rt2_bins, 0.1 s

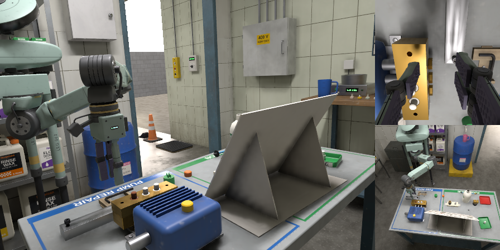R 769 -45 127, 0 1 -100, -98 22 0, 45. Base. Camera 1292 -413 361, -60 77 -20, 80 60 -6

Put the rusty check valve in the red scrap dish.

0 139 138 125 128 128 128 200 128 128 128
